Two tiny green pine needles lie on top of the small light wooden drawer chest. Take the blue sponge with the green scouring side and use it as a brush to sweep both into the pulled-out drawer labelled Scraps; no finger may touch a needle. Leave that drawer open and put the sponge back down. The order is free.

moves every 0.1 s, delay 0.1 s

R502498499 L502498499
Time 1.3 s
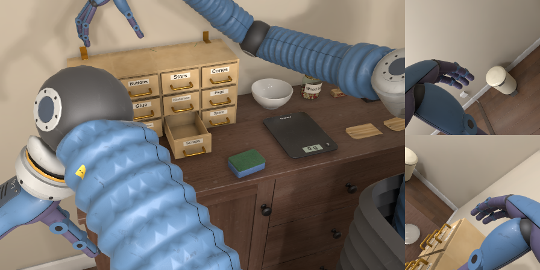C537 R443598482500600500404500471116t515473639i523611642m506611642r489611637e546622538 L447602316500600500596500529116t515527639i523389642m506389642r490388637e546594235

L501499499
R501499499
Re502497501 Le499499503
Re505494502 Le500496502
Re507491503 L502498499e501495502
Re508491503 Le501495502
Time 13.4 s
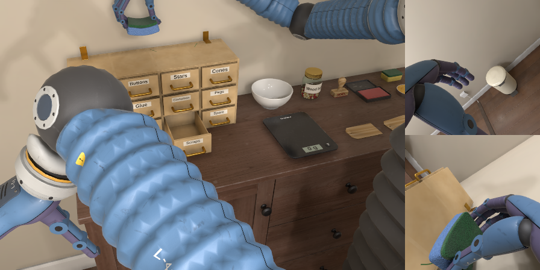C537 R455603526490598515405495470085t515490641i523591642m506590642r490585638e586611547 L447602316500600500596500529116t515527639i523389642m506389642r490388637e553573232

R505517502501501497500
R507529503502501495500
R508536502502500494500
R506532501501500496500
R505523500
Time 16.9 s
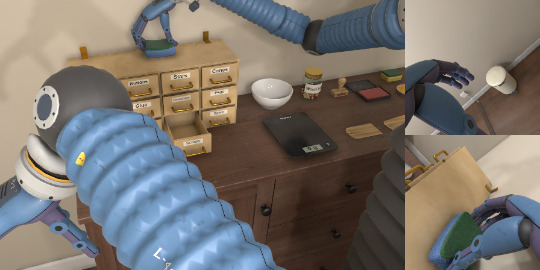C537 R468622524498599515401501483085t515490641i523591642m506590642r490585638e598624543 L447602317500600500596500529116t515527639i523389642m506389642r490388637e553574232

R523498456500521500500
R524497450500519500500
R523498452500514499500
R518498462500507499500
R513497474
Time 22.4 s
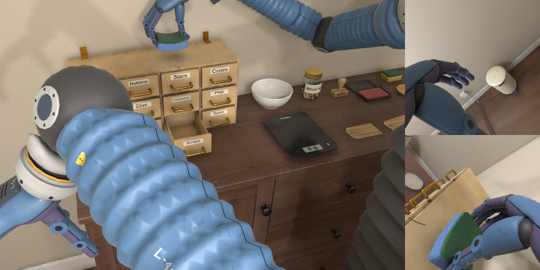C537 R476613519490598515405495470085t515490641i523591642m506590642r490585638e606622545 L447602316500600500596500529116t515527639i523389642m506389642r490388637e553574232

R502499496504500501500
R502499492508500502500
R501500487514501503500
R501502483519501504500
R501506483520500504500
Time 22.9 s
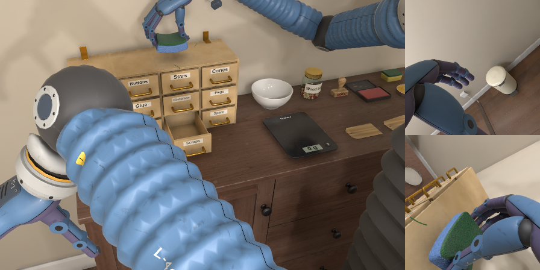C537 R476613516487595529405496470085t515490641i523591642m506590642r490585638e606619547 L447602316500600500596500529116t515527639i523389642m506389642r490388637e553574232

R501511485516500503500
R501514490509500502500
R502513494504500501500e504499501
R506508495e505500500
R509501493
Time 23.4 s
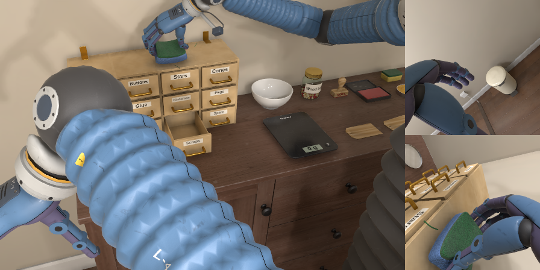C537 R476620511484586548405499470085t515490641i523591642m506590642r490585638e608617548 L447602316500600500596500529116t515527639i523389642m506389642r490388637e552574232

R511498491
R512498490
R511498491
R510497493
R507492495
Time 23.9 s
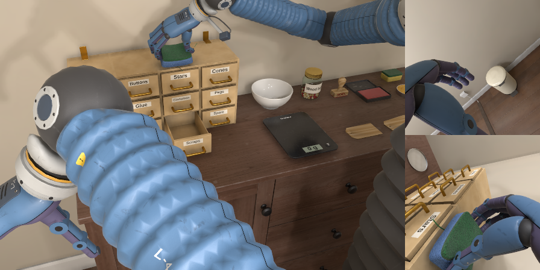C537 R481620507483586548405499470085t515490641i523591642m506590642r490585638e610619547 L447602316500600500596500529116t515527639i523389642m506389642r490388637e553574232

R504486498498500500500
R506481505493500498500
R512479511486500497500
R516481514481500496500
R517487515480499496500
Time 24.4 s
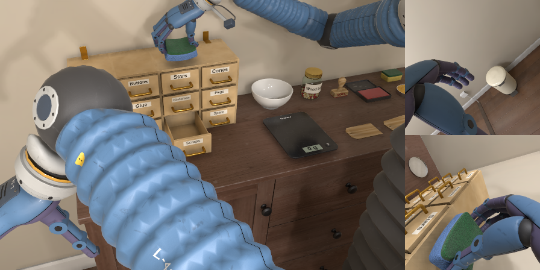C537 R485613509486593535405497470085t515490641i523591642m506590642r490585638e611623545 L447602316500600500596500529116t515527639i523389642m506389642r490388637e552574232

R513491512484499497500
R509495508490500498500
R505497503
hold
R502497499500500500500
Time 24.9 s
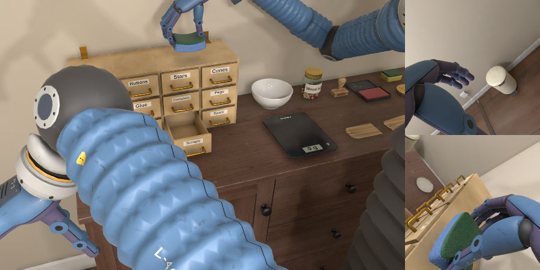C537 R490611513490598515405495470085t515490641i523591642m506590642r490585638e613628542 L447602316500600500596500529116t515527639i523389642m506389642r490388637e553574232

hold
hold
R504498506e504499501
R507499515
R514499529
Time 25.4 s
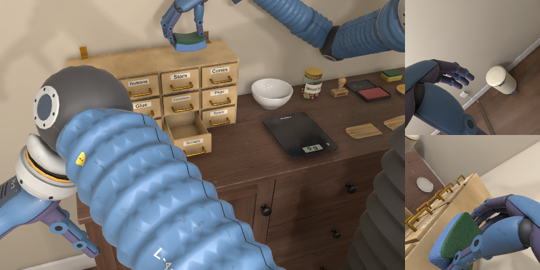C537 R490611514490598515405495470085t515490641i523591642m506590642r490585638e614628542 L447602317500600500596500529116t515527639i523389642m506389642r490388637e552574232

R519499541500501500500
R522501548
R521504547
R516512535501500499500
R510519520
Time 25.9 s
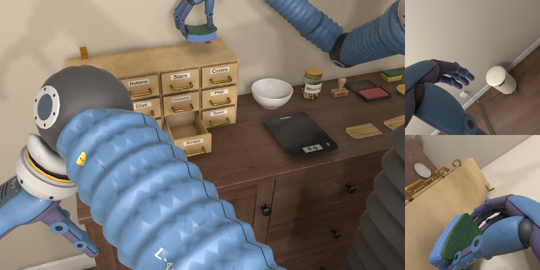C537 R499612534490598515405495470085t515490641i523591642m506590642r490585638e623634539 L448602316500600500596500529116t515527639i523389642m506389642r490388637e553574232

R505520508
R502516501
R496508492
R489501483
R479498471
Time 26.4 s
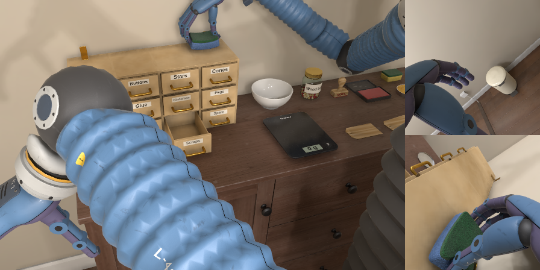C537 R500622538491598515405496470085t515490641i523591642m506590642r490585638e626637537 L447602316500600500596500529116t515527639i523389642m506389642r490388637e553574232

R470498462e476488509
R467498458e471485510
R468498458e470485509
R476498466e475489507
R484496477
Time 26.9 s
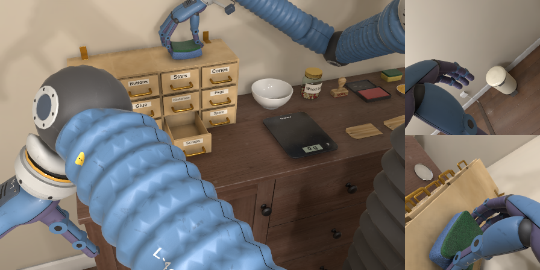C537 R484622519492598516405497470085t515490641i523591642m506590642r490585638e612630541 L447602316500600500596500529116t515527639i523389642m506389642r490388637e552574232

R493491488
R499483498499500501500
R501474511
R501466523
R500466533
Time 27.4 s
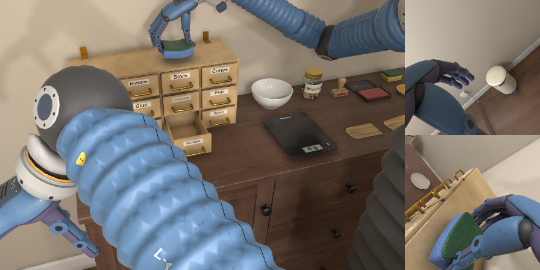C537 R481616516491598515405496470085t515490641i523591642m506590642r490585638e608627543 L448602316500600500596500529116t515527639i523389642m506389642r490388637e553574232

R500471538500500501500
R500480531
R501486519
R501492508
hold
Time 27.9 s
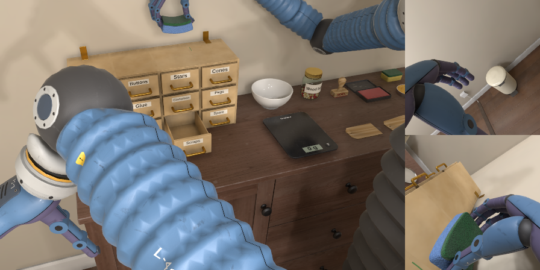C537 R480604533490598515405495470085t515490641i523591642m506590642r490585638e605623545 L447602317500600500596500529116t515527639i523389642m506389642r490388637e553574232

R502498499501499500500
hold
hold
R506502501
R512508503500501500500
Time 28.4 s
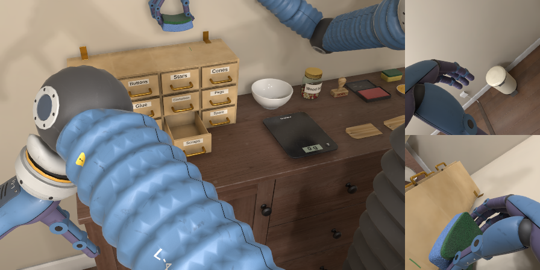C537 R480604533490598515405495469085t515490641i523591642m506590642r490585638e606624545 L447602316500600500596500529116t515527639i523389642m506389642r490388637e553574232

R521517506500501499500e520515493
R528524509e528520490
R527527509
R520527506500500499500
R511521503
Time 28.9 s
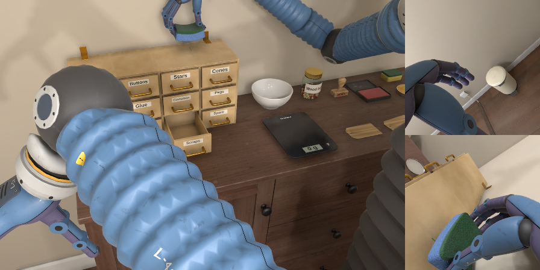C537 R490614536491598515405496470085t515490641i523591642m506590642r490585638e616632540 L448602316500600500596500529116t515527639i523389642m506389642r490388637e553574232

R504516499
R498508492
R493501483
R486498469
R481498457
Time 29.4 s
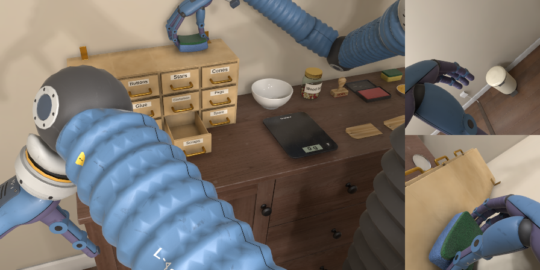C537 R490622533492598515405497470085t515490641i523591642m506590642r490585638e617635539 L447602317500600500596500529116t515527639i523389642m506389642r490388637e553574232

R478498452
R479497454
R484498464
R490497475
R496490488
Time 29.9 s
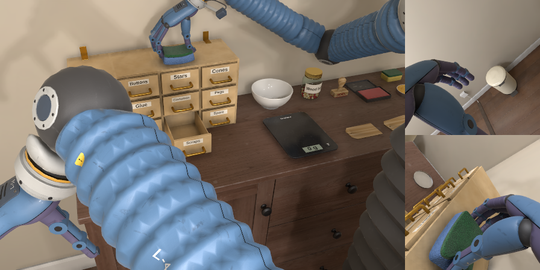C537 R480622511492598516405497470085t515490641i523591642m506590642r490585638e607630541 L447602316500600500596500529116t515527639i523389642m506389642r490388637e552574232

R498482498
R490478511500500501500
R481479521500500502500
R481485522
R486492517
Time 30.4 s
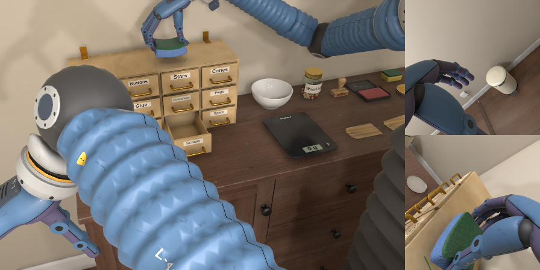C537 R474614514491598515405496470085t515490641i523591642m506590642r490585638e601625543 L448602316500600500596500529116t515527639i523389642m506389642r490388637e553574232

R493496508
R499497502500499501500
hold
hold
hold
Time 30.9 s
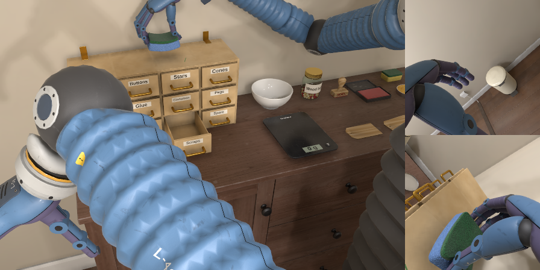C537 R470613519490598515405495469085t515490641i523591642m506590642r490585638e599624544 L448602316500600500596500529116t515527639i523389642m506389642r490388637e553574232

R507499498e504501500
R516500497499501499500e510505499
R530502494
R540504492498500498500
R540508492498500498500
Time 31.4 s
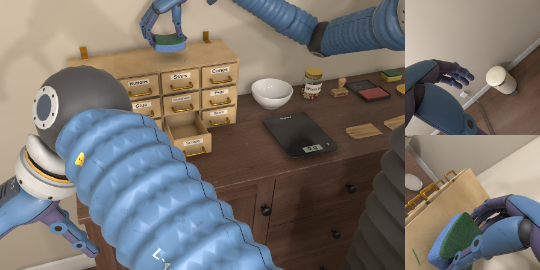C537 R479614517491599514405495470085t515490641i523591642m506590642r490585638e607629541 L447602317500600500596500529116t515527639i523389642m506389642r490388637e553574232

R532512493
R519514496499500499500
R508514498
R500508497500497499500
R497502493500493500500
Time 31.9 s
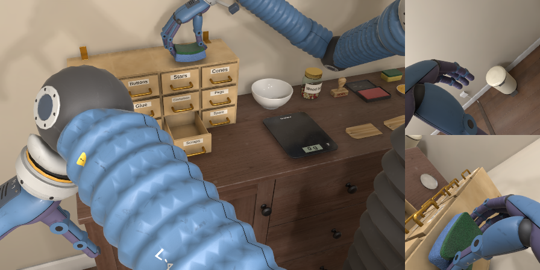C537 R490621515492599512405496470085t515490641i523591642m506590642r490585638e615636538 L447602316500600500596500529116t515527639i523389642m506389642r490388637e552574233

R493498488500487501500
R490498483500482501500
R487497479500480501500
R486498477500482501500
R488498480500489501500
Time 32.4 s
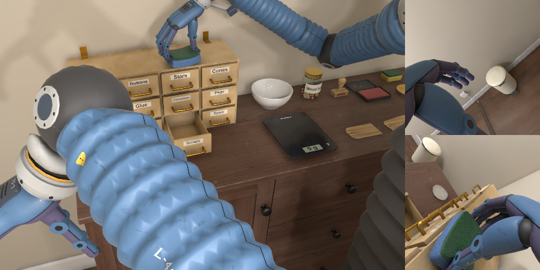C537 R484622507488599510417496445085t515490641i523591642m506590642r490585638e608632540 L447602316500600500596500529116t515527639i523389642m506389642r490388637e553574232

R491497485
R496492492500500500500
R500486498500502500500
R499480507500507501500
R497477515501513501500
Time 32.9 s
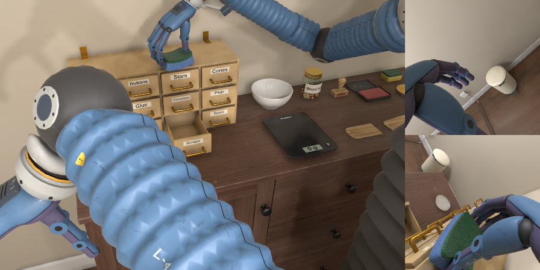C537 R480618502488599509419496441085t515490641i523591642m506590642r490585638e604629541 L447602316500600500596500529116t515527639i523389642m506389642r490388637e553574232

R495483521501518501500
R494491523501520501500
R496496519501516501500e501496502
R498496512501511501500
hold
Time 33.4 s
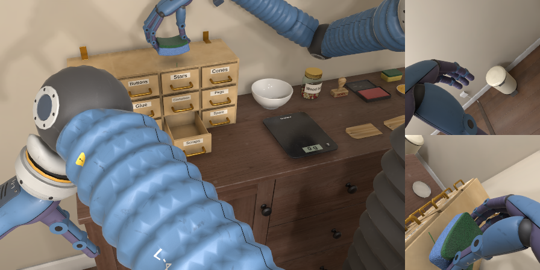C537 R477613513490599514406495467085t515490641i523591642m506590642r490585638e603626543 L447602316500600500596500529116t515527639i523389642m506389642r490388637e553574232

hold
hold
R501498499501500500500
hold
hold
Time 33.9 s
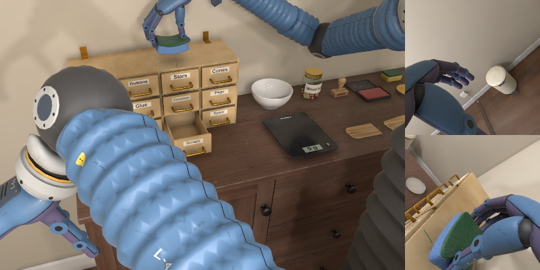C537 R477613514490598515405495470085t515490641i523591642m506590642r490585638e603626543 L447602316500600500596500529116t515527639i523389642m506389642r490388637e553574232

R503498500503500501500
R504499501508500502500
R506500501515500503500
R507502501520501504500
R508506501519501504500
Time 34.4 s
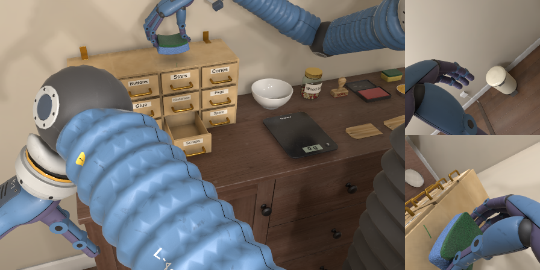C537 R478613515488596526405496469085t515490641i523591642m506590642r490585638e605625544 L447602317500600500596500529116t515527639i523389642m506389642r490388637e553574232

R507511500516500504500
R505514499510500502500
R503513497
R501508494
R501502490
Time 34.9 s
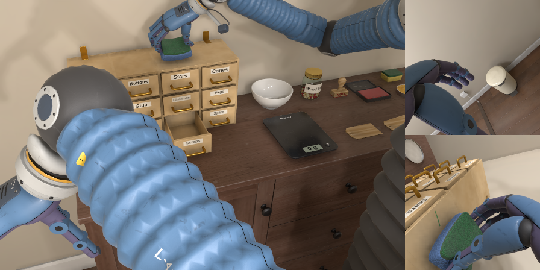C537 R480620516484586548405499470085t515490641i523591642m506590642r490585638e610625544 L447602316500600500596500529116t515527639i523389642m506389642r490388637e553574232

R501498487
R501498486
R500498485
R500498485e493494503
R500498486e494494503
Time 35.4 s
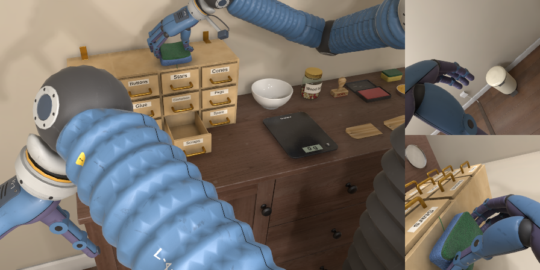C537 R479620509484586548405499470085t514490641i523591642m506590642r490585638e607624545 L447602316500600500596500529116t515527639i523389642m506389642r490388637e553574232

R500497489e493495502
R501490493e493495502
R504483498498500500500e495496502
R517477506492498499500
R532474513486496497500
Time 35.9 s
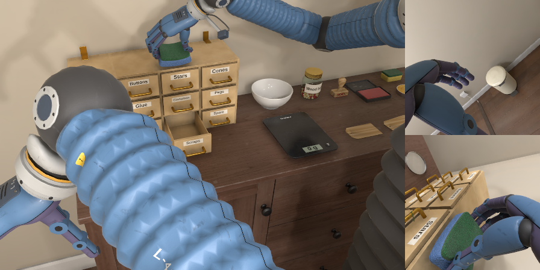C537 R480616506484588545405498470085t515490641i523591642m506590642r490585638e606623545 L447602316500600500596500529116t515527639i523389642m506389642r490388637e552574232

R542476518482494495500
R544480519481494495500
R535487515484496496500
R523492509490498497500
R511495504495499498500
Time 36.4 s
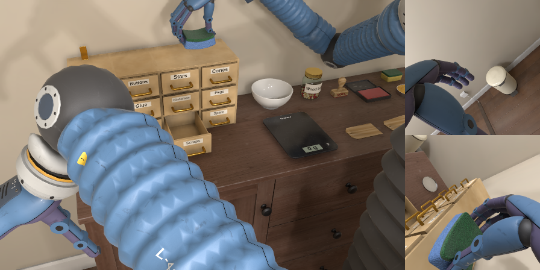C537 R499608513487598517408494462085t515490641i523591642m506590642r490585638e616636538 L448602316500600500596500529116t515527639i523389642m506389642r490388637e553574232

hold
R501498499500500499500
R502498499
hold
R503498495
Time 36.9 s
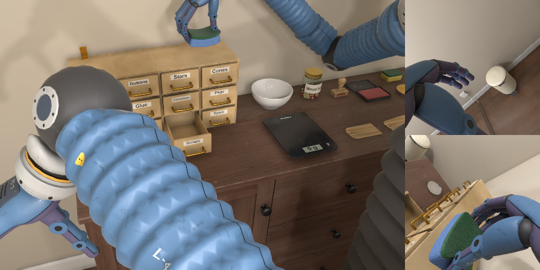C537 R500607513489598514408495461085t515490641i523591642m506590642r490585638e616635538 L447602317500600500596500529116t515527639i523389642m506389642r490388637e552574233

R504498488498499499500
R508498475495498498500
R513499460493497497500
R517502449491497496500
R519506444490496496500
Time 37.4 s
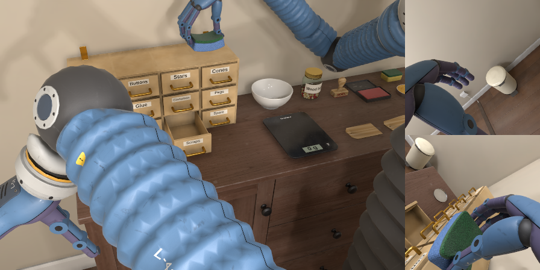C537 R504608500492599506409495459085t515490641i523591642m506590642r490585638e614637537 L447602316500600500596500529116t515527639i523389642m506389642r490388637e553574232

R521514445490496495500e505512491
R522525450490497495500e514518487
R521536458492497496500
R520546466493497497500
R519551473495498498500
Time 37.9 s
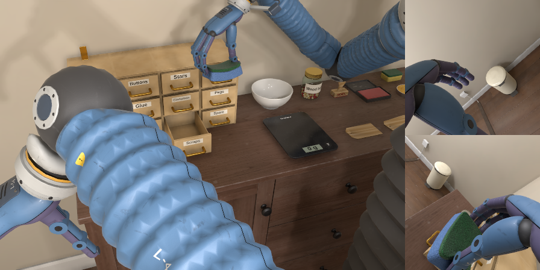C537 R515621474500600491411496454085t515490641i523591642m506590642r490585638e623647529 L447602316500600500596500529116t515527639i523389642m506389642r490388637e552574233

R518555479496499499500
R519557482497499500500
R519557484499499501500
R520557485502499502500
R521557486504499504500e553513463
